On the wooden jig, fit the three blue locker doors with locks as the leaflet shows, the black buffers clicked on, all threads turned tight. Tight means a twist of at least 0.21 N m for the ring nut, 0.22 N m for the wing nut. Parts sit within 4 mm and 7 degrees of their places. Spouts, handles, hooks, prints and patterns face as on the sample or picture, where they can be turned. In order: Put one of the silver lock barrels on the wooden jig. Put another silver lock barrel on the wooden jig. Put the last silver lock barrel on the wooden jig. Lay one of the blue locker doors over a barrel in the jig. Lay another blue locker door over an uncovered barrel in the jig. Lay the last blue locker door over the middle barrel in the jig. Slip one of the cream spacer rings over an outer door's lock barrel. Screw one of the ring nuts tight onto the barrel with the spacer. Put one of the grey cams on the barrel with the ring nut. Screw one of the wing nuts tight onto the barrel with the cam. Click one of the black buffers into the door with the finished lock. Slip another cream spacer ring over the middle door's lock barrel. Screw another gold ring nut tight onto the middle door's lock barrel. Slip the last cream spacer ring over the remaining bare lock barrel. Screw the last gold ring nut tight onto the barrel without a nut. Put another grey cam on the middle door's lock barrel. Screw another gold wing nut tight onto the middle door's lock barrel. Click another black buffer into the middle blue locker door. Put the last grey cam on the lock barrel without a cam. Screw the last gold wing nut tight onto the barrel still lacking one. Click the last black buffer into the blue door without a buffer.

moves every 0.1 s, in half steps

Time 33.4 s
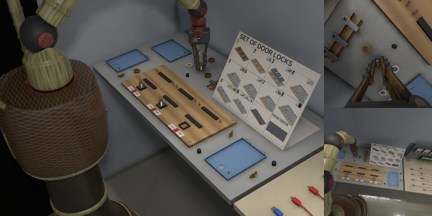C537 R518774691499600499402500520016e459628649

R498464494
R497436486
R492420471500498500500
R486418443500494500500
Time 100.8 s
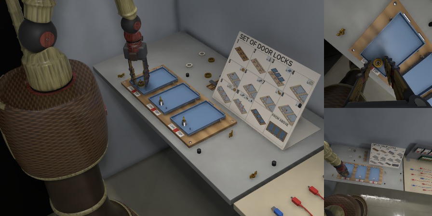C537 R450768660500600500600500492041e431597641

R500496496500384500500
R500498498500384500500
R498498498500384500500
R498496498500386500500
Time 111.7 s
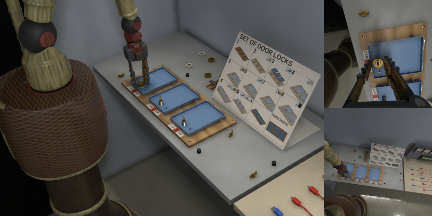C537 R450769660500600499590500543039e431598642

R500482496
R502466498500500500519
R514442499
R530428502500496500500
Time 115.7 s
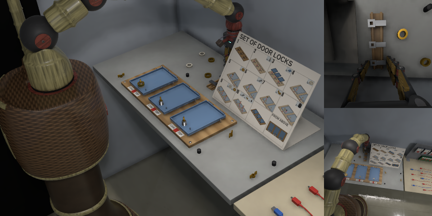C537 R555774675500600500441500580058e475645637

hold
R498494498500500500460
R498496498500500500460
R498496498502500500490
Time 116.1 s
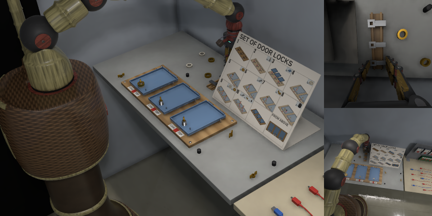C537 R555774675499600499441500580051e475646637

R498496496502500500490
R498496496500500500490
hold
hold
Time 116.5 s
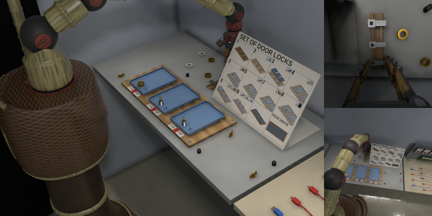C537 R555774675499600500441500580051e475646637

hold
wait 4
R498482498
R496464496
R486436495
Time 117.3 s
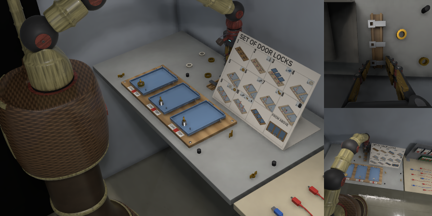C537 R555771675500600500441500580051e475643637

R467420492500496500500
R441420488500486500500
R413438484500476502500
R394464482500464502500
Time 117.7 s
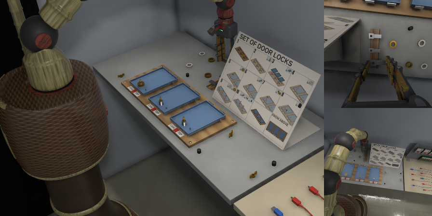C537 R543757673500600500433500575051e467623635

R388482480498456502500
R386496480498450502500
R386498480498448502500
R384498480500446502500
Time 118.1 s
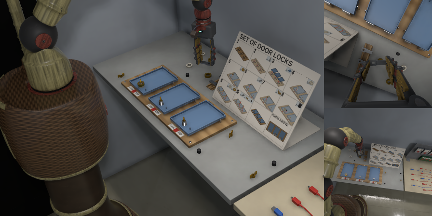C537 R520755670500600500412500548051e456609634

R384496480500446502500
R384496480500448502500
R386498480500448502500
R386498480500448502500
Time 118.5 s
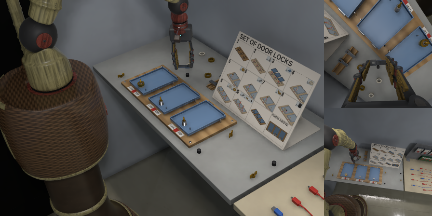C537 R496755666500600500401500511051e445599633

R386498480498448502500
R384496480498448500500
R384498480500448502500
R386498480500452502500
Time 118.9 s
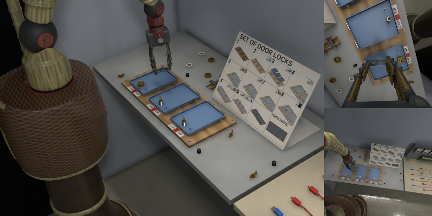C537 R472755662500600500404500473051e434592633

R388502480500456502500
R394510482500468502500
R409516485500480502500
R439522488500490502500
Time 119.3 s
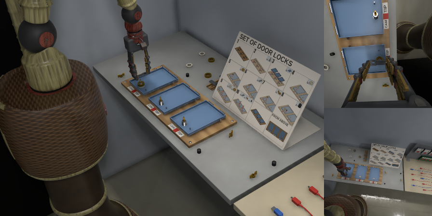C537 R450757659500600500413500450051e425589635

R470522494
R490514495
R498502498
hold
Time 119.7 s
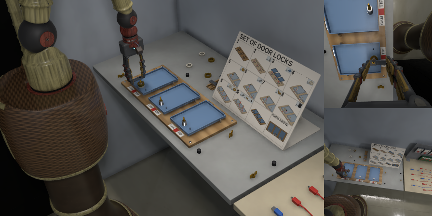C537 R447761658499600500414499449051e425591637

hold
hold
R498500498
R500504496500498500500
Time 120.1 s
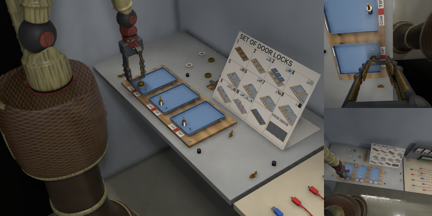C537 R446761658499600500414499449051e425591637

R500506496
R500506498
R498510498
R498514498
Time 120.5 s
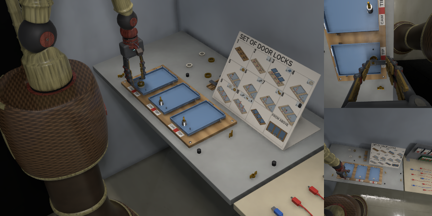C537 R446763658499600499415499448051e426593638

R498512498
R500508498
R500504498
R498504496
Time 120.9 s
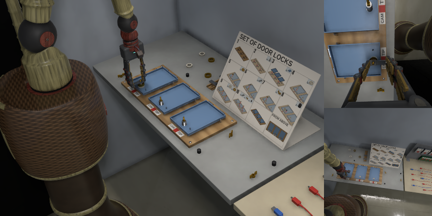C537 R446766658499600499415499448051e428595639

R498504496
R498504498
hold
hold
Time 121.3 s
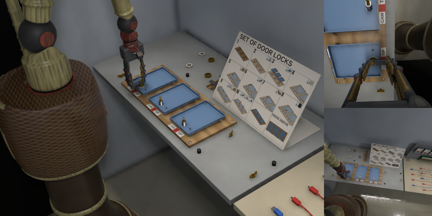C537 R446767658500600500414500448051e428596640

R500502498500500500510
hold
hold
hold
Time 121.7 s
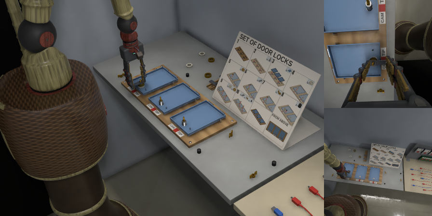C537 R446767658500600500415500448053e428596640

hold
hold
hold
hold
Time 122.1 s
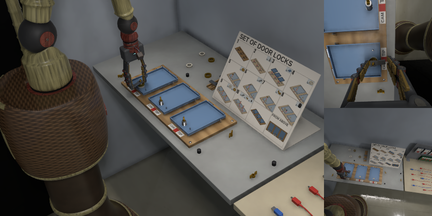C537 R446767658500600500415500448061e428596640

hold
R498482498500500500466
R496466500
R487444513500494500500
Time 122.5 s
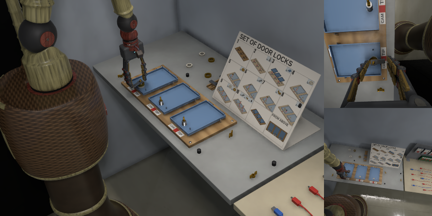C537 R446764658500600500414500448061e427594639

R474434532500480500500
R460446557500448500500
R449470574500416500500
R444490580500398502500
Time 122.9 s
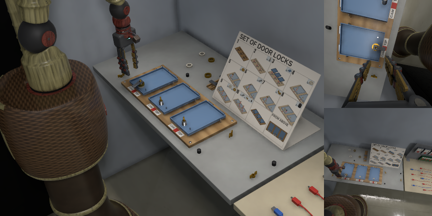C537 R439754669501600499437500422043e416587640

R444500580500394502500
R447514576500394502500
R449530570500394502500
R458552555502404502500
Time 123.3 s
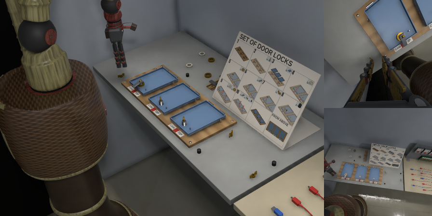C537 R428757685500600498509498400027e409591651

R471566540502420502500
R483560519502450502500
R494540506502478500500
R498518496504494500500
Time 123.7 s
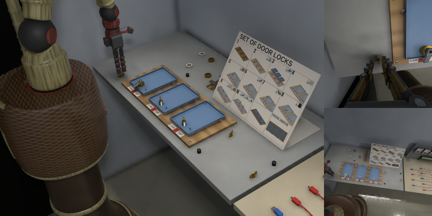C537 R424769691500600499546499411027e410601660

hold
hold
R500496500500500500500
R500498500
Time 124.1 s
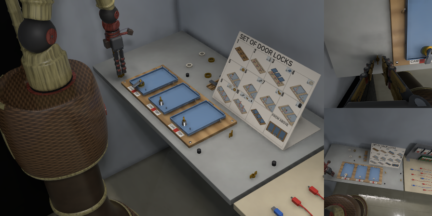C537 R424770691500600500547500412027e410601660

hold
R498500498
R500510498
R500520500500498500500
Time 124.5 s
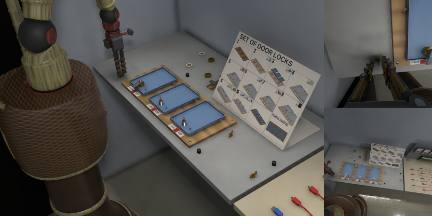C537 R424771691500600500547500412027e410602661

R500524500
R500520500
R500514498
R498508498
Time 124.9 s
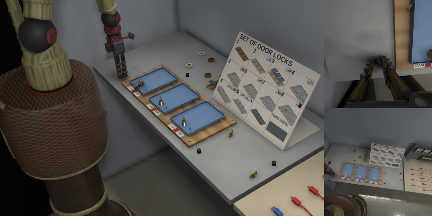C537 R425776692500600499548500412027e412606664

hold
hold
hold
R500498496500498500473
hold
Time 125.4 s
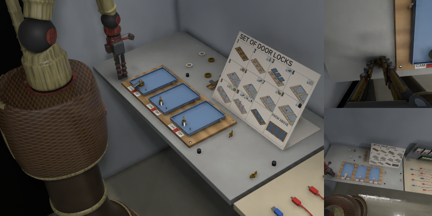C537 R424777692500600499548500412027e412607664

hold
hold
R498496498
hold
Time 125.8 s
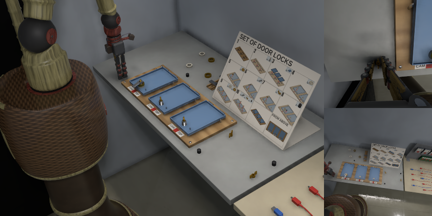C537 R424777692500600499549500413020e412607664

hold
hold
hold
hold
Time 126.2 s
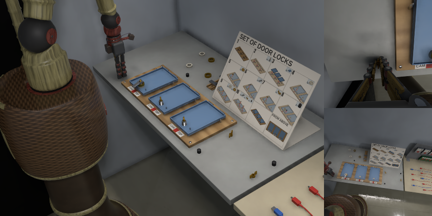C537 R424777692500600499549500413012e412607664

hold
hold
hold
hold
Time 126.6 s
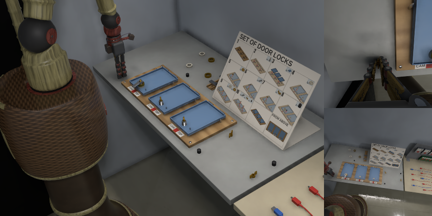C537 R424777692500600499549500413011e412607664

R500484498
R500470496
R504444494
R509426485
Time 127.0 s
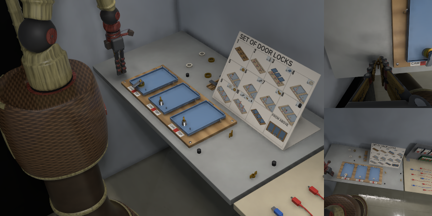C537 R425769691500600500549500413011e411602661

R522416470
R536422449500498500500
R553442432
R563466423498498500500
